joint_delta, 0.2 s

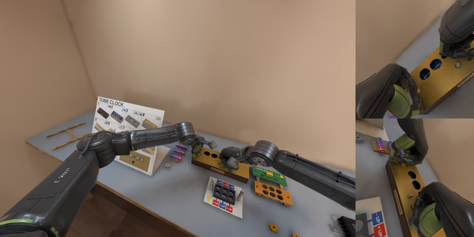R joints 75 43 -83 101 59 -54 32, 537 -115 830, 3 3 -100, 85 52 4, 0, tips 18 40 101, 20 55 102, 6 44 72, -10 41 64, -22 40 58. L joints 80 22 -86 84 54 -62 48, 583 20 837, 0 0 -100, -93 35 0, 10, tips 17 -28 107, 18 -62 108, 6 -44 74, -10 -40 66, -21 -39 59. Torso joints 334. Base. Camera 106 19 1326, 84 18 -52, 21 -98 0

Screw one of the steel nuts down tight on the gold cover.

R483496487491492505499502t500495505i499504506m500500499r500500500l500500500 L500499500497501500498490t502486493i503512492m500500497r500500497l500499497 B500500500
